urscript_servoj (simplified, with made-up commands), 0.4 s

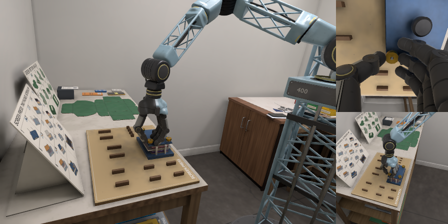R joints 68 65 45 100 -64 45 -155, 606 -399 94, 0 0 -100, -97 25 0, 21, tips 0 -23 177, 30 18 178, 0 21 179, -30 18 178. Torso joints 715. Camera 1022 240 472, -58 -75 -32, -81 58 9
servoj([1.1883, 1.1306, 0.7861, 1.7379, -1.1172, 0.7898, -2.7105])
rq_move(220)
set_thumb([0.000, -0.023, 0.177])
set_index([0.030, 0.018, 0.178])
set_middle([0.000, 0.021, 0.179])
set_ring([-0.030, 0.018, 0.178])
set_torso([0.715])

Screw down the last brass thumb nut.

rq_move(249)
set_thumb([0.000, -0.005, 0.170])
set_index([0.030, 0.013, 0.176])
set_middle([0.000, 0.010, 0.175])
set_ring([-0.030, 0.011, 0.175])
